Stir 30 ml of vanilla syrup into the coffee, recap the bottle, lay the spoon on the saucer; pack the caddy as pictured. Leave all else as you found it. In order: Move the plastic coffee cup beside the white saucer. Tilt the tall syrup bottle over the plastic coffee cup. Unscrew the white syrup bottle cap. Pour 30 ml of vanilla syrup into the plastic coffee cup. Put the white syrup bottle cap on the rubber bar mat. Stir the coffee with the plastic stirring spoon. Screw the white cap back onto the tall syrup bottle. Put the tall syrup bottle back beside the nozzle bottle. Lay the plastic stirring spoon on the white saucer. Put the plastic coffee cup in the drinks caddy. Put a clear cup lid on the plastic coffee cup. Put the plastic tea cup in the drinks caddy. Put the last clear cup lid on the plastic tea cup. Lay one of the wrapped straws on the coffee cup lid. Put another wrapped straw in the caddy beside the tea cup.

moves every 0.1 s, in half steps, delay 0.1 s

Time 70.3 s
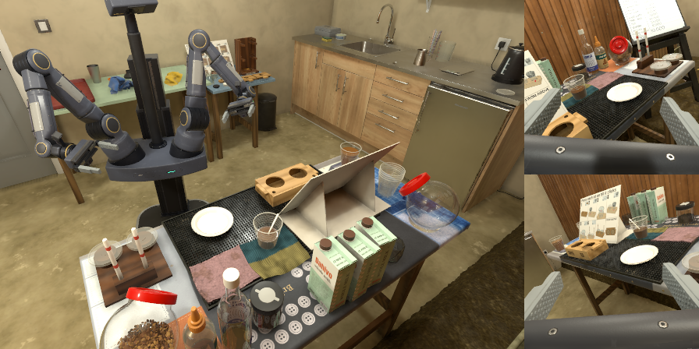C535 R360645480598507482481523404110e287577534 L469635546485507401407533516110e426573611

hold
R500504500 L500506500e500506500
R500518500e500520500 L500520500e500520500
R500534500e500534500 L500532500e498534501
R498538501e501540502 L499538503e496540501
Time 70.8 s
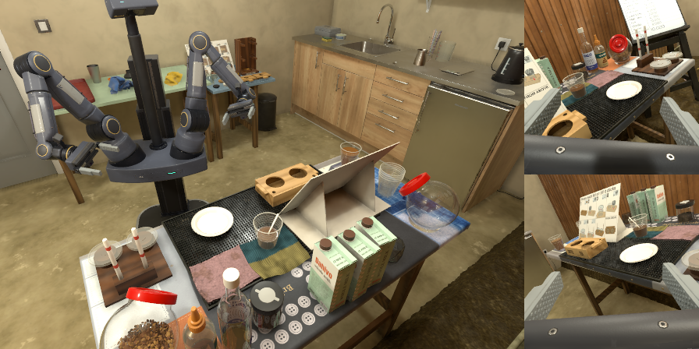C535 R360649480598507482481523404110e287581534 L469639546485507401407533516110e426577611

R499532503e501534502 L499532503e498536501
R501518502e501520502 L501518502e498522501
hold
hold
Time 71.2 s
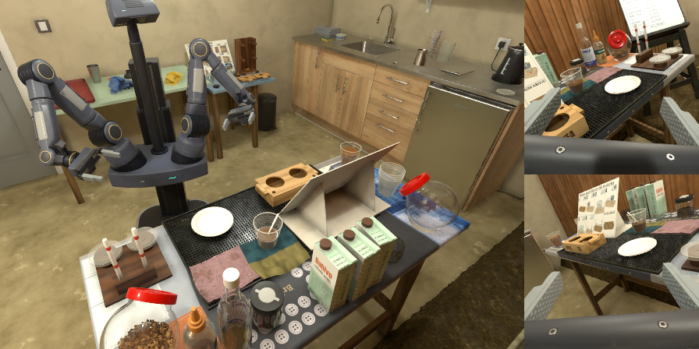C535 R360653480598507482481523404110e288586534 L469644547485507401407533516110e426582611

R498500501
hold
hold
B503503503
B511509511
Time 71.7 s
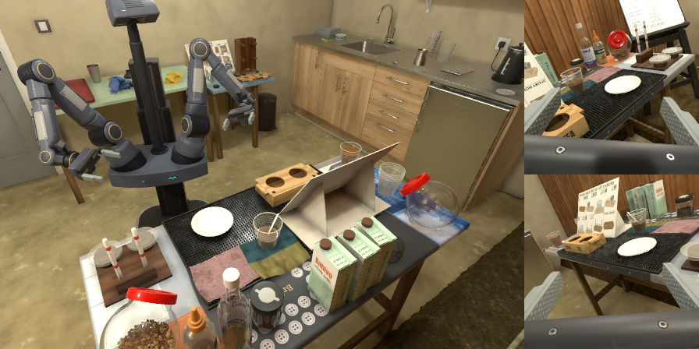C535 R360653480598507482481523404110e288586534 L469644547486507401407533516110e426582611

B521517521
B530525530
L503502497 B538532539
B544537545
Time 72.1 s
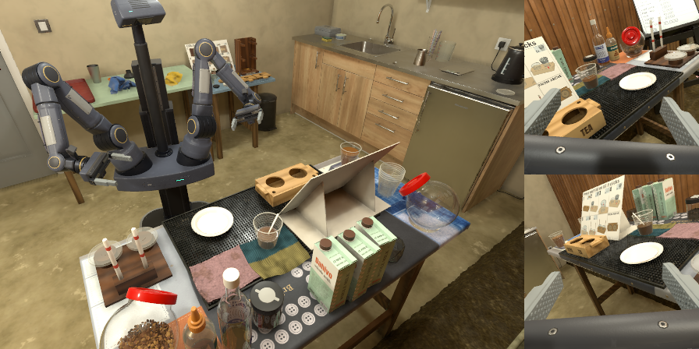C535 R382653471599507491489523403110e305586518 L485644547494507400406533508110e436582607

B547540548
B548541550
B548542551
B546540548
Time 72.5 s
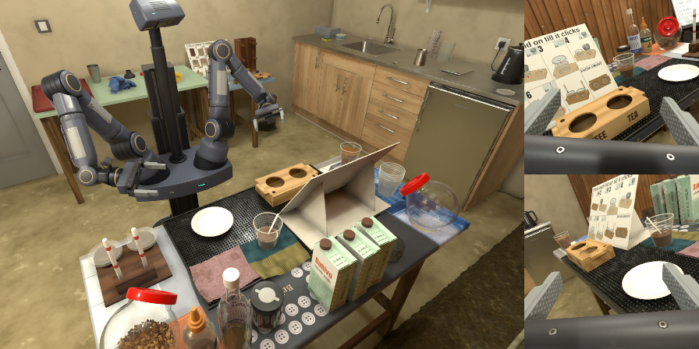C535 R421653459600507506504523403110e338586495 L512644549509507401406533494110e454582602

B541535542
B535529535
B526521526
B516513517
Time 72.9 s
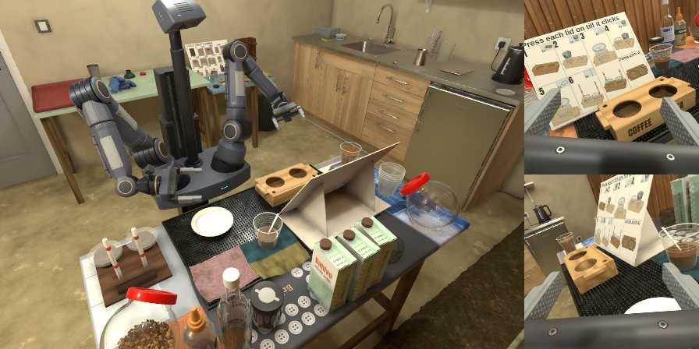C535 R451654455598507516514523404110e364586481 L531644554519507402407533484110e468582600

B507506508
hold
hold
hold
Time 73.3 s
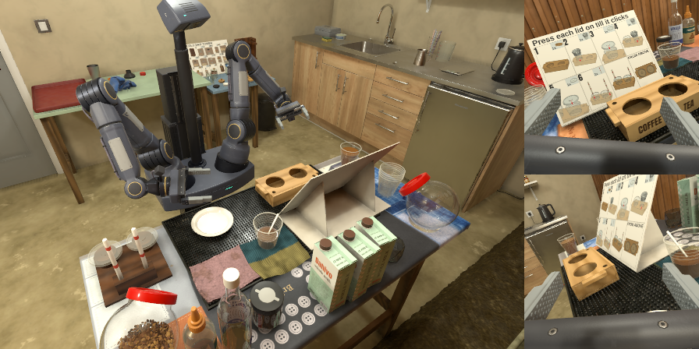C535 R453653455598507517515523404110e367586480 L533644555521507402407533483110e470582600

L500500500
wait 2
L499500498
L505504490506504498500
L511510474513512496500
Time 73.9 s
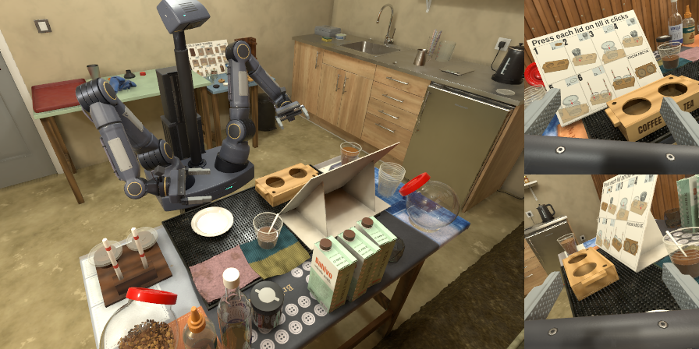C535 R454653455598507517515523404110e367586480 L533644554521507402407533483110e470582600

L519516454521520493500e523500501
L525520433528524489500e528502504
L528518416532528482500e534500500
L528510397534530475500e538500494
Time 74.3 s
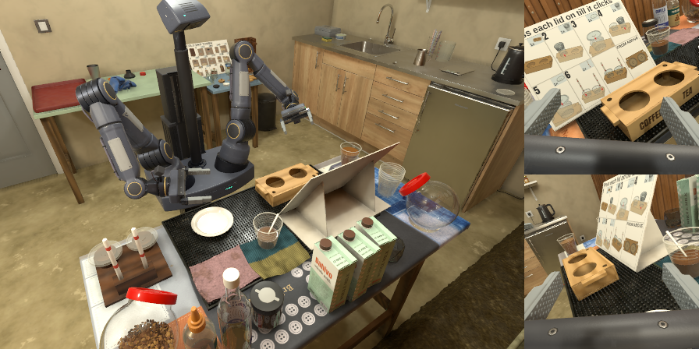C535 R454653455598507517515523404110e367586480 L538648543506523403409540504110e477582600

L526498376532532467500e541500491
L518482364525530461500
L504466354518528457500
L489452352509524455500
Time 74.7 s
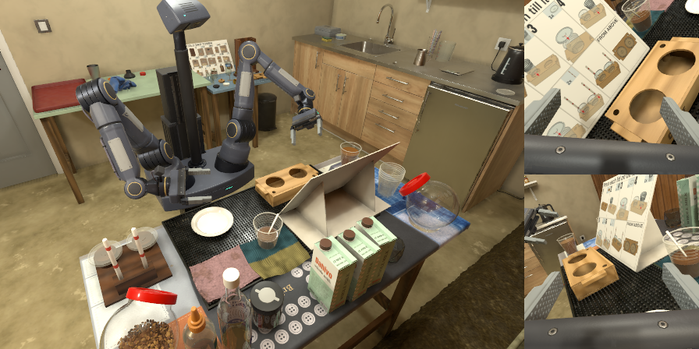C535 R454653455598507517515523404110e367586480 L542646516493544410426558534110e486582597

L474442359501522458500
L464440379495518466500
L460444401493514473500
L467458435492510482500
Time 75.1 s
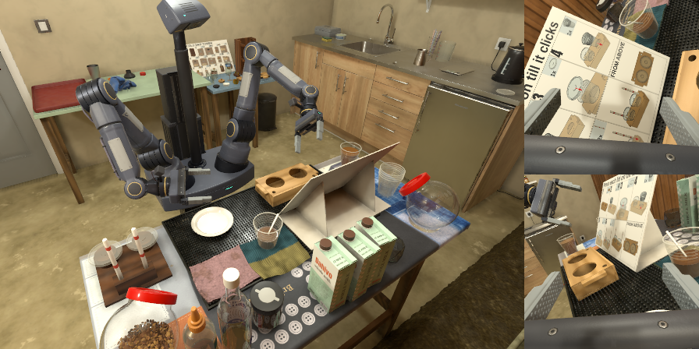C535 R454654454598507517515523404110e367586480 L537635487492547412450574545110e491582593

L478472465494506489500
L492488488
hold
hold
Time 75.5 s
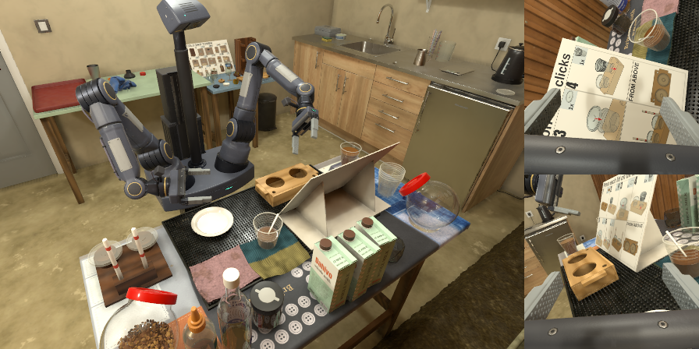C535 R454654454598507517515523404110e367586480 L533631480492545411457579544110e492582592

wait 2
L499498503
L499498504499500498500
hold
L499498503
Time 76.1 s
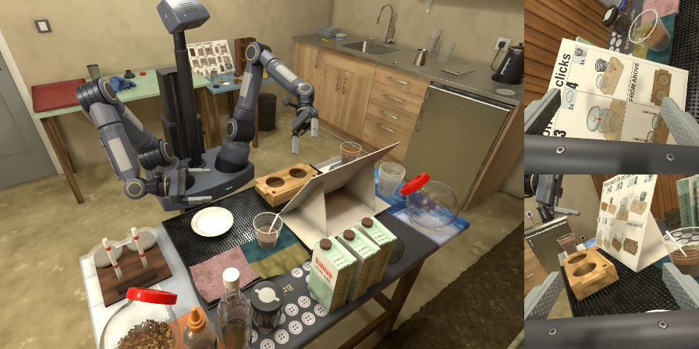C535 R454654454598507517515523404110e367586480 L533631481492545411458579544110e492582592

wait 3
L497498499
L496496489498498501500
L494496475498496501500
L492496461497494503500
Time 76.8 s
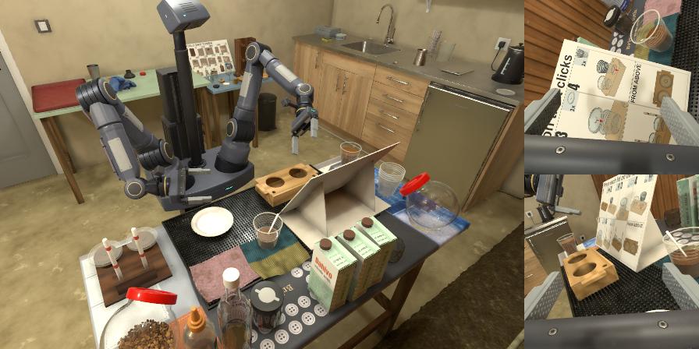C535 R454653455598507517515523404110e367586480 L533630478493544411457579543110e493582591

L488494449495492504500
L484492442495490504500
L477492434494488506500
L470494426490488509500
